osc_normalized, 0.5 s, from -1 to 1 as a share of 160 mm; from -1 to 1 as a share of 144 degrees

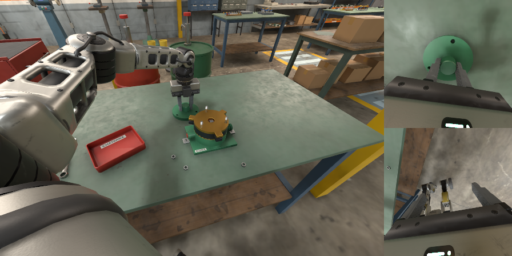R 342 -214 1067, 0 0 -100, 0 -100 0, 110. L 554 382 879, 0 0 -100, 74 -67 0, 36. Base. Head 34 43. Camera 109 47 1273, 61 41 -68, 56 -83 0

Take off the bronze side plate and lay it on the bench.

[0.000, 0.000, 0.000, 0.000, 0.000, 0.000, -1.00, -0.001, 0.005, 0.063, 0.000, 0.000, 0.000, 0.06, 0.000, 0.000, 0.000, 0.000, 0.000]
